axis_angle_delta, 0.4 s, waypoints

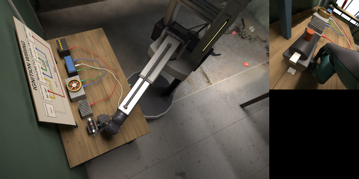R 718 -19 853, 24 4 -97, -41 -90 -14, 0, tips 16 38 104, 19 57 104, 7 33 70, -8 28 64, -17 31 56. Base. Camera 847 199 2019, -39 -18 -91, -66 74 14

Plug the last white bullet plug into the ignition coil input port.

position: 1.0 -0.4 0.0; rotation: 0.01 -0.02 -1.00 2.9; thumb: 0.4 1.9 -1.6; index: 0.3 -1.4 -0.8; middle: 0.0 0.0 0.0; ring: 0.0 0.0 -0.1; little: 0.1 0.0 0.0
base: 0.0 0.0 0.0
